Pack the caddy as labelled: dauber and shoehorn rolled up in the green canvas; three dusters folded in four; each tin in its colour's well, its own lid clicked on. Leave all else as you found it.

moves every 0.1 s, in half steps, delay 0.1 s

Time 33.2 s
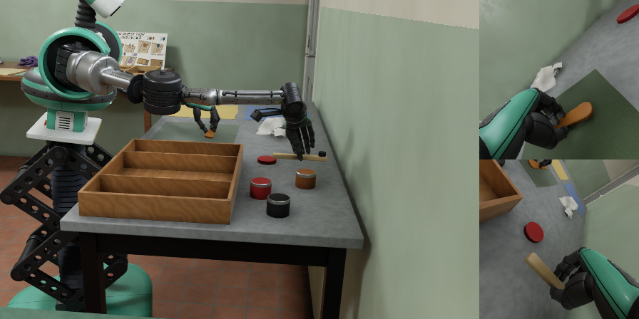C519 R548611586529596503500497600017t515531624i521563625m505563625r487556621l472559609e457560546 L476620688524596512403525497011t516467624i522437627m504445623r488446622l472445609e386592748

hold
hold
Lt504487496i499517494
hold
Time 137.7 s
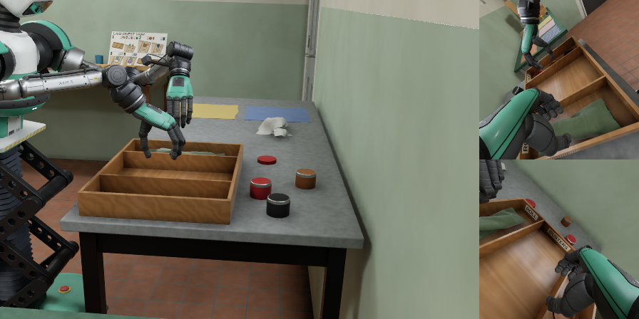C519 R455597539500600505598499517044t515516624i521574626m504576625r487576622l472578609e360553487 L455593604499600504486496599039t515480624i521426626m504426625r488426621l472425609e403580683

R480492531500506500500t500499500m500499500l500498500 L484496526498466501500
R481492528500506500500t500506499i500496499m500497499 L487496526500464500500
R481492528500506500500t500501500i500499500m500499500 L485496528500464500500
R482492530501506502500t500505500i500498500m500499500 L484494526498466501500
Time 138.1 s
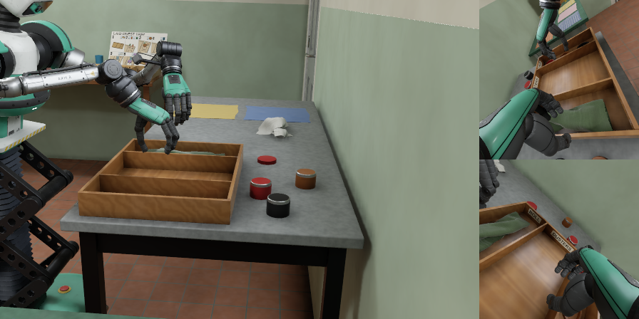C519 R451595546500600505599499513037t515520624i521572625m504572625r487574622l472576609e360553487 L452592609499600502461497592039t515480624i521426626m504426625r488426621l472425609e399581692

R482492530501506502500t500500501i500502500m500501500 L484494526498466501500
R480494531500506500500m500501500 L484494526498466501500
R479494529500506500500 L484496526498466501500
R479492529500506500500 L484496526498464501500
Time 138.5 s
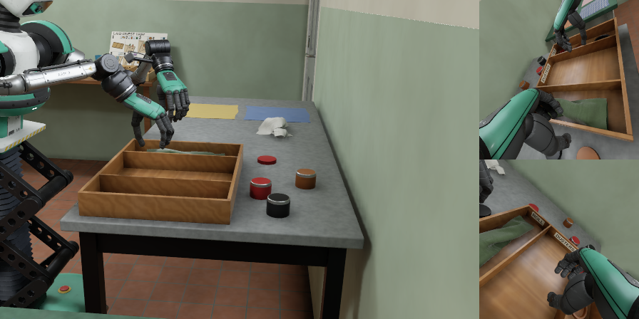C519 R447594552500600505600499508037t515521625i521573625m504573625r487574622l472576609e362553488 L448591615498600500439499579039t515480624i521426626m504426625r488426621l472425609e395583698

R482492530500506500500 L484496526498464501500
R482492530498506501500 L486496525498466501500
R481492528498506501500 L486494525500466500500
R481492528500506500500 L484494526500466500500
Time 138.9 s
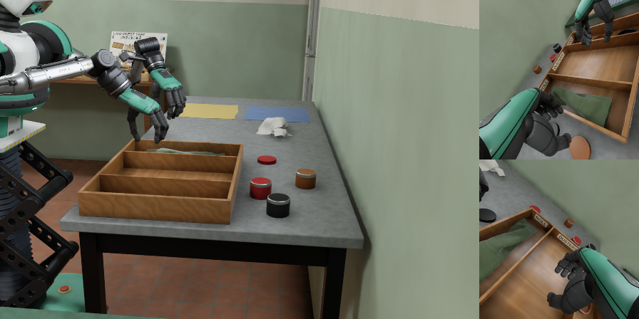C519 R443592559500600505600500503038t515521625i521573625m504573625r487574622l472576609e365553489 L445590620498600498420499560039t515480624i521426626m504426625r488426621l472425609e392584702

R482494530501506502500 L485494528498466501500
R480492531501506502500 L484496526498464501500
R482492530500506500500e519492509 L484496526498464501500
R481492528500504500500e517490510 L484496526498466501500
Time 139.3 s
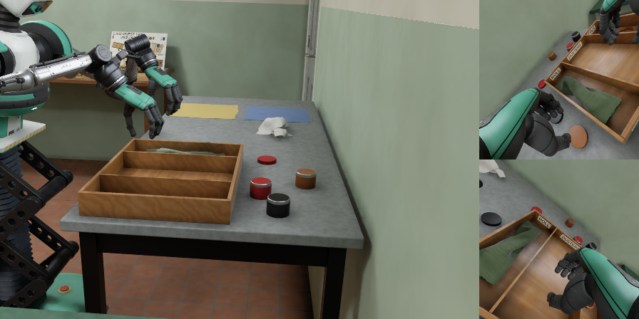C519 R439591565500600506600500499038t515521625i521573625m504573625r487574622l472576609e368552491 L442589626499600496407500537039t515480624i521426626m504426625r488426621l472425609e389584705

R479494529500504500500 L486496525500466500500
R481492528500506500500 L486494525500466500500
R485496523 L488496521500472503500
R490494517500504500500 L493496515498480501500
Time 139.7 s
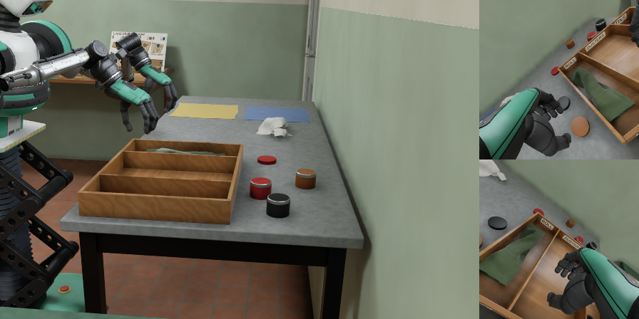C519 R435589571500600505600500495038t515521625i521573625m504573625r487574622l472576609e372551494 L439588631500600495401500513039t515480624i521426626m504426625r488426621l472425609e388584706

L497498507500490500500
L497500502
R500500500
hold
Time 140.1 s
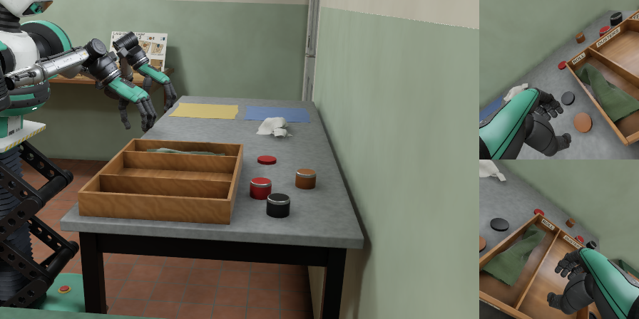C519 R434589573501600505600500493038t515521625i521573625m504573625r487574622l472576609e373551494 L438588633500600494400500506039t515480624i521426626m504426625r488426621l472425609e388584706

hold
B500503500
B501508500
B501514500
B502520500
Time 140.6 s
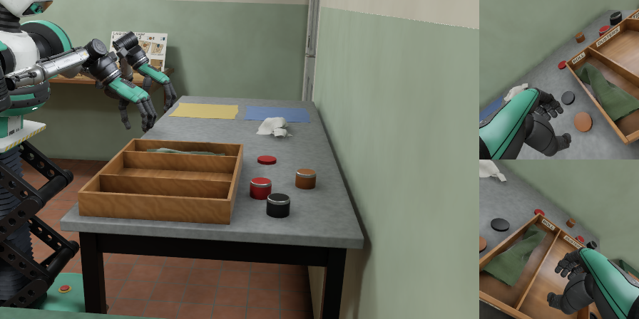C519 R435589574501600506600500494038t515521625i521573625m504573625r487574622l472576609e374551497 L438588634500600495400500506039t515480624i521426626m504426625r488426621l472425609e389584709

B503526500
B503531500
B503536500
B504541500
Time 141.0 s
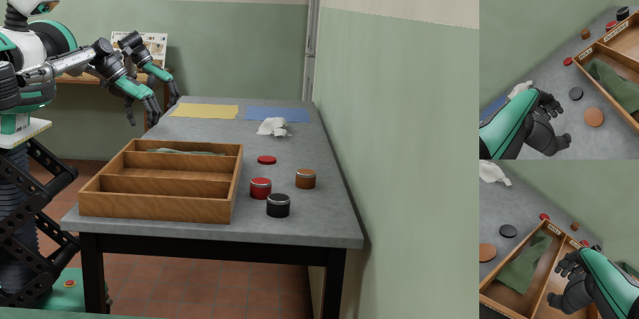C519 R437589586500600506600500494038t515521625i521573625m504573625r487574622l472576609e376551510 L440588646500600495400500506039t515480624i521426626m504426625r488426621l472425609e391584722

B505546500
B505551500
B505555499
B505558499
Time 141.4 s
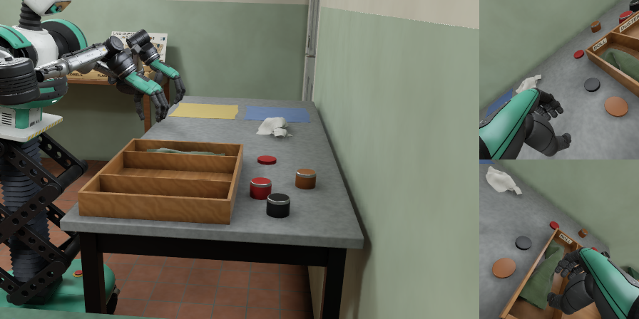C519 R440589606500600506600500494038t515521625i521573625m504573625r487574622l472576609e379551531 L444588666500600495400500506039t515480624i521426626m504426625r488426621l472425609e394584743

B506561500
B506564500
B506567500
L501500502 B507569500
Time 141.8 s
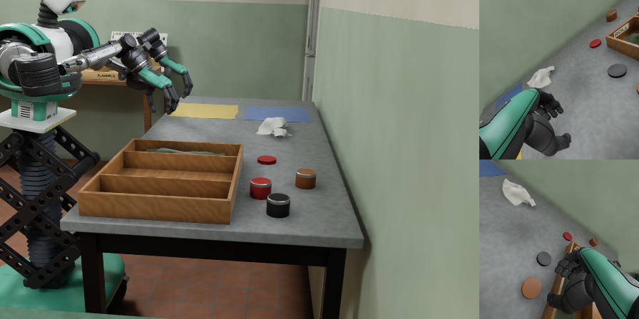C519 R444589633501600506600500493038t515521625i521573625m504573625r487574622l472576609e383551558 L448588693500600495400500506039t515480624i521426626m504426625r488426621l472425609e398584770

B507570500
B507571499
B507571499
B507571500
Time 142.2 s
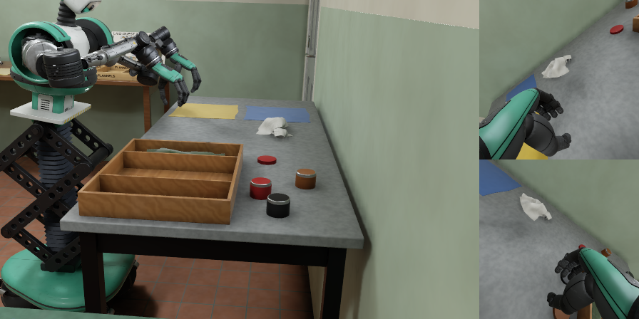C519 R449589663500600505600500493038t515521625i521573625m504573625r487574622l472576609e388551588 L453588723500600495400500506039t515480624i521426626m504426625r488426621l472425609e403584800

B506571500
B506570500
B507568500
B507566500
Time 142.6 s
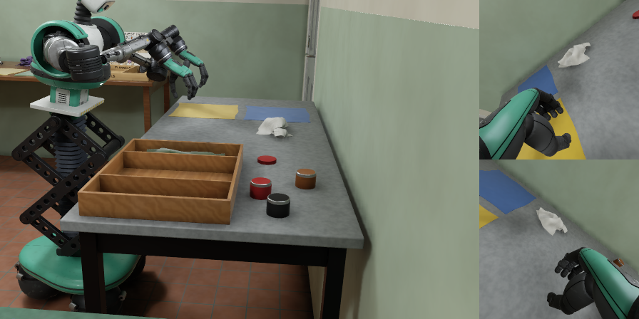C519 R454589697501600505600500493038t515521625i521573625m504573625r487574622l472576609e392551618 L458588757500600494400500506039t515480624i521426626m504426625r488426621l472425609e408584830

B506564499
B506562500
B506558500
B505554500
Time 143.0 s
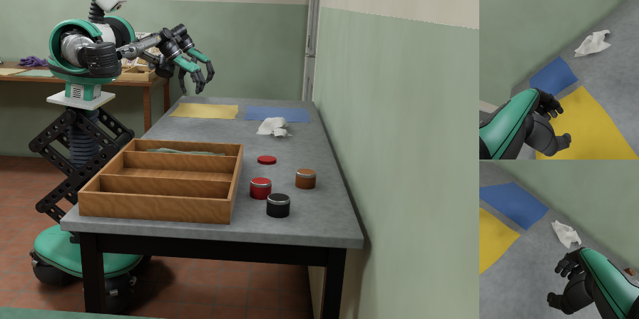C519 R458589723501600505600500493038t515521625i521573625m504573625r487574622l472576609e397551644 L462588783500600494400500506039t515480624i521426626m504426625r488426621l472425609e412584856

B504550500
B504546500
B504541500
B504536500
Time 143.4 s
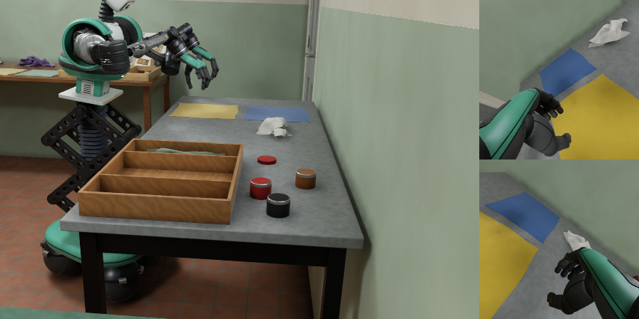C519 R461589741501600505600500493038t515521625i521573625m504573625r487574622l472576609e399551664 L465588801500600494400500506039t515480624i521426626m504426625r488426621l472425609e415584876

B503531500
B502525499
B502519500
B502514500
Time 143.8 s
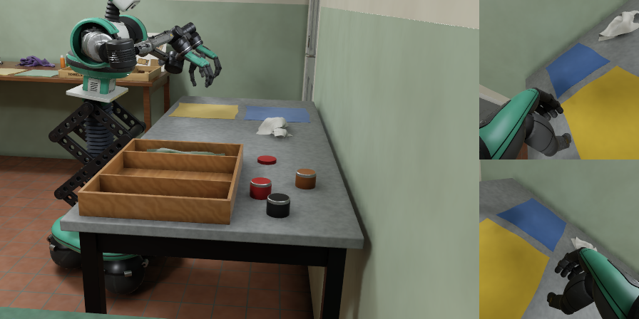C519 R463589753500600505600500493038t515521625i521573625m504573625r487574622l472576609e401551675 L467588813499600494400500507039t515480624i521426626m504426625r488426621l472425609e417584887

B501508500
hold
hold
hold
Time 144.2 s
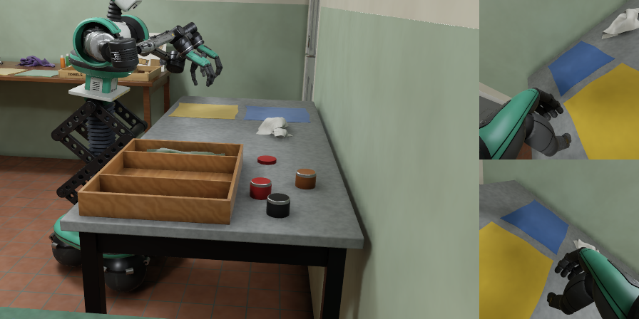C519 R463589756500600505600500493038t515521625i521573625m504573625r487574622l472576609e402551677 L467588816499600494400500507039t515480624i521426626m504426625r488426621l472425609e418584889

hold
hold
R501510502 L501510502
R500522500 L500522500
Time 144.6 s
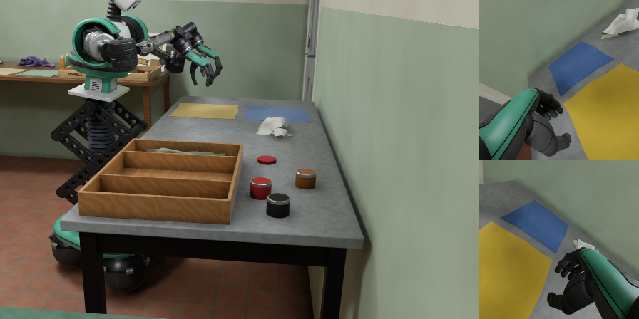C519 R463590755501600505600500493038t515521625i521573625m504573625r487574622l472576609e402552677 L467589815500600494400500507039t515480624i521426626m504426625r488426621l472425609e417585889

R500536500 L500536500
R500544503 L500544503
R501548504 L500548503
R502548503 L501548502
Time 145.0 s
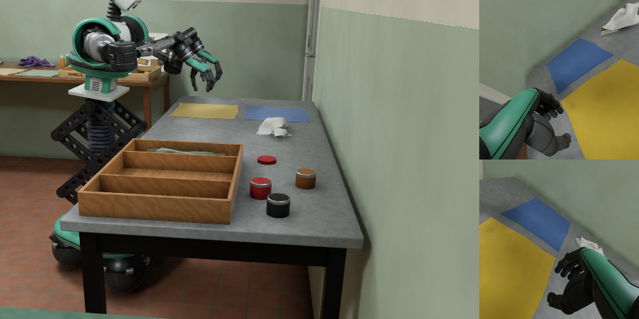C519 R463597756500600505600500493038t515521625i521573625m504573625r487574622l472576609e401555677 L467597816499600495400500507039t515480624i521426626m504426625r488426621l472425609e413587891

R501550502501500502500 L501548502501500502500
R501550502500500503500 L500550500
R501548502 L500550500
R501550502e501510502 L500550500
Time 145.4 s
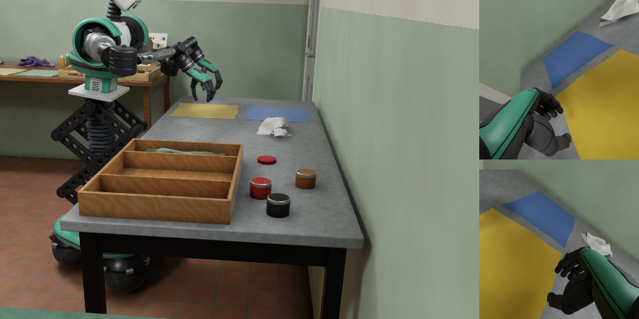C519 R464608756499600505600501493038t515521625i521573625m504573625r487574622l472576609e401560678 L468607816499600495400499507039t515480624i521426626m504426625r488426621l472425609e409590893

R500550500e498512501 L498548501
R500546500 L498546501
R500538500 L500540500
R500526500 L500528500
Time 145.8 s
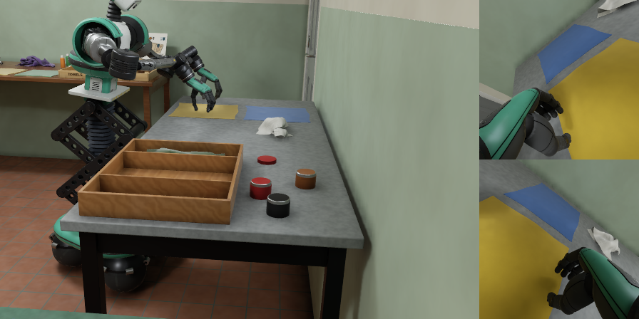C519 R464619756499600505600501493038t515521625i521573625m504573625r487574622l472576609e401563679 L467618816499600495400499507039t515480624i521426626m504426625r488426621l472425609e405593894

R500512500 L500514500
hold
hold
R499500498
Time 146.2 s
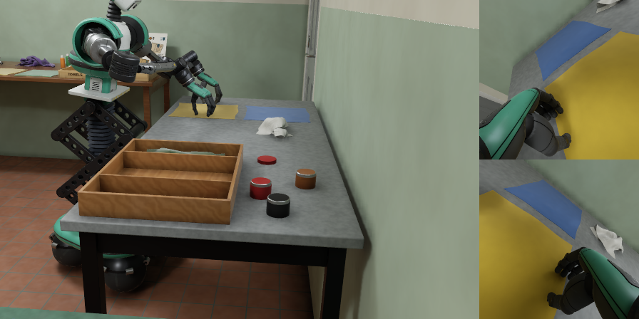C519 R464621756499600505600501493038t515521625i521573625m504573625r487574622l472576609e401563679 L468620816499600495400499507039t515480624i521426626m504426625r488426621l472425609e404593894

hold
hold
hold
L500498500
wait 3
R500500500
R500502500 L499502498
R500504500 L499504498
R500506500 L500506500
